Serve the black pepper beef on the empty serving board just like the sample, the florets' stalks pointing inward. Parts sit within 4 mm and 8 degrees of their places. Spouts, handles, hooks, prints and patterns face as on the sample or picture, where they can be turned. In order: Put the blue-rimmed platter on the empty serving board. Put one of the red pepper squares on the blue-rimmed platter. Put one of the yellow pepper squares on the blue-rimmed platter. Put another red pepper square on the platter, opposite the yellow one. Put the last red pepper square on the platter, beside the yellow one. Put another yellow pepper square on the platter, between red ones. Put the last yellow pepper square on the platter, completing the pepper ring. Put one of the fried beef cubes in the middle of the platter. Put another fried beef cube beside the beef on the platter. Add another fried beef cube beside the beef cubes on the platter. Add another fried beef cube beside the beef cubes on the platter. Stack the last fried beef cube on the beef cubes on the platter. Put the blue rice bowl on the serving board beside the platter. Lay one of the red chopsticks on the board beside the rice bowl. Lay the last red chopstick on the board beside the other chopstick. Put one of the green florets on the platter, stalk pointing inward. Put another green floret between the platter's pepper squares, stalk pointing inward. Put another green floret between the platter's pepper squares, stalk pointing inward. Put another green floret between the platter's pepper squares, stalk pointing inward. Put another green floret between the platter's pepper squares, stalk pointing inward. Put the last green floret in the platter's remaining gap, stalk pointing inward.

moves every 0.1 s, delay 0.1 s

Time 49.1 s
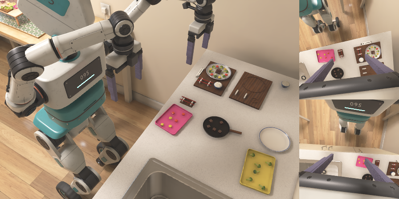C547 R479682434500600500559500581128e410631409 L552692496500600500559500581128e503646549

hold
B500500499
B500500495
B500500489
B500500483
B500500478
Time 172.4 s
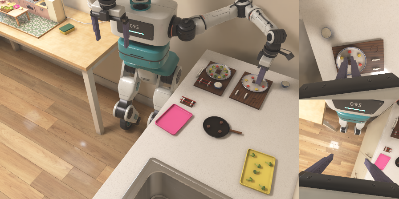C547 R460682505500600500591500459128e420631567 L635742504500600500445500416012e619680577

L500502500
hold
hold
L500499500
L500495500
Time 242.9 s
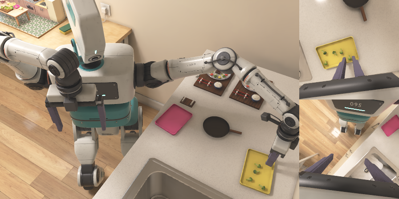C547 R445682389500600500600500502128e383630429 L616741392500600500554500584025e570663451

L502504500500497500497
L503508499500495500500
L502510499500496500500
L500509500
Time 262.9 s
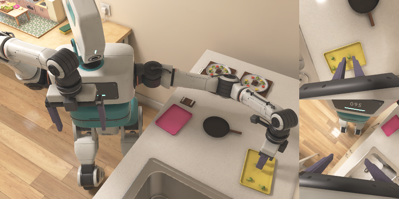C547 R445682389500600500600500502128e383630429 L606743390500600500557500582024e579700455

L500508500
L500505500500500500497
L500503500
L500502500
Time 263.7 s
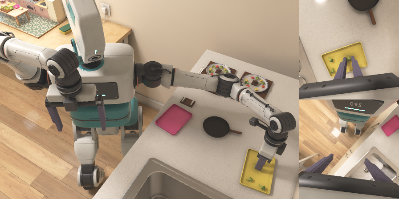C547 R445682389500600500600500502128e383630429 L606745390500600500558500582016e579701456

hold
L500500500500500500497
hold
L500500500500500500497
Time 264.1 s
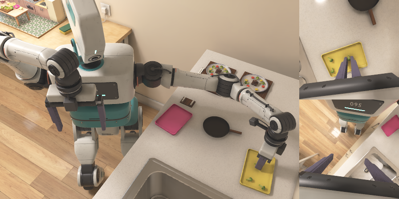C547 R445682389500600500600500502128e383630429 L606745390500600500558500582013e579701456

hold
L500500500
L500498500500500500496
L501494503500500500509
L502491509500501500509
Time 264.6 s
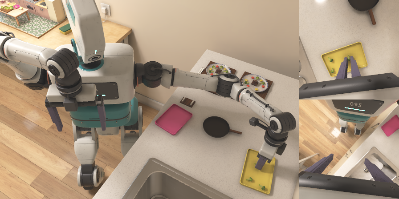C547 R445682389500600500600500502128e383630429 L606745390500600500558500582012e579700457

L505490521
L509491531500502500500
L510493536500503501500
L510494537500503501500
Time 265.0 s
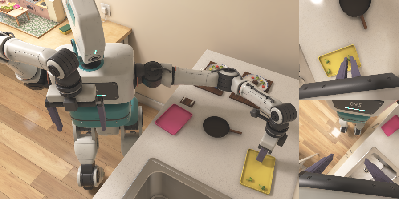C547 R445682389500600500600500502128e383630429 L609741400500600499560500580012e580695468

L510495537500504500500
L510495538500505500500
L510495538500505500500e495488530
L510496537501506500500
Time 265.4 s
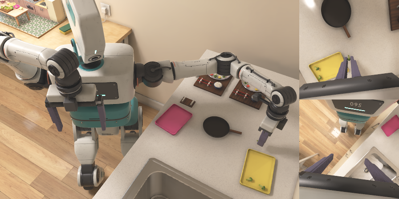C547 R445682389500600500600500502128e383631429 L614738417500600499565500576012e579688483

L510497537501506500500
L510496538500506500500
L510496538500507500500
L510497537500507500500
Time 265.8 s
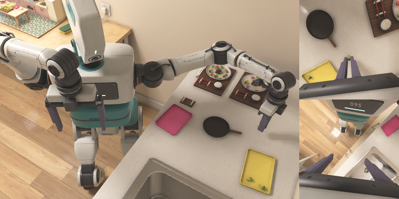C547 R445682389500600500600500502128e383631429 L618737433500600499572500569012e575684495

L510497537501507500500
L511497538501507500500
L510497538500507500500
L510498538500507500500
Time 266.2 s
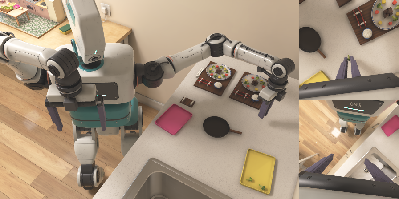C547 R445682389500600500600500502128e384631429 L623736450500600499579500561012e571682504

L510498537501506500500
L510498537501506500500
L510498538500506500500
L510498538500505500500
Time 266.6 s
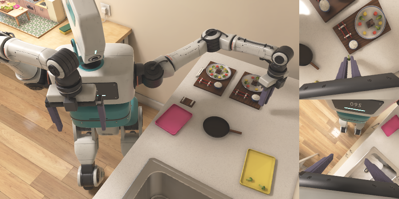C547 R445682389500600500600500502128e383631429 L628735467500600499585500553012e567681511

L511499538501505500500
L511500537501504500500
L510500537500503499500
L509502535500502499500
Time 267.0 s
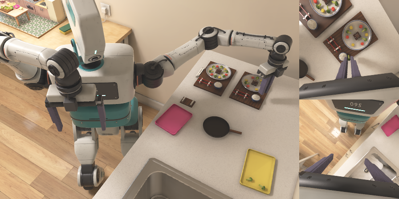C547 R445682389500600500600500502128e383631429 L633734483499600499588501547012e565682514

L508504530501502500500
L507507521501501500500
L504510510
L501510503
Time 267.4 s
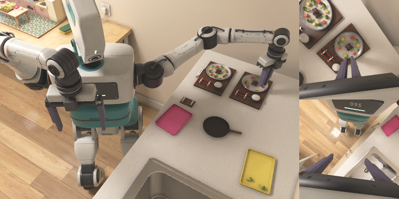C547 R445682389500600500600500502128e383631429 L636737495500600499589501545012e565683515

hold
L500501499
L500500499
hold
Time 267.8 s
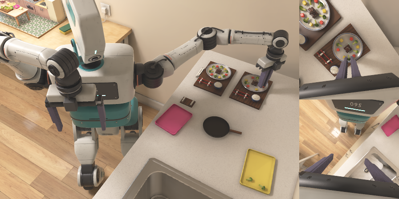C547 R445682389500600500600500502128e383631429 L636739495500600500589500545012e565684515

L500501500
L500504500
L500506499
L500507500
L500506500
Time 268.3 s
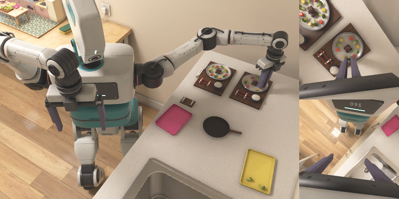C547 R445682389500600500600500502128e383631429 L636741495500600500589500545012e565685516

L500504500
L500503500500500500510
L500502500500500500505
hold
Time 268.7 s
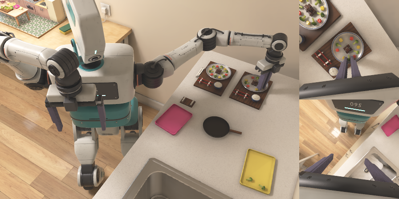C547 R445682389500600500600500502128e383631429 L636743495500600500589500545012e565685516

hold
hold
hold
L500497500
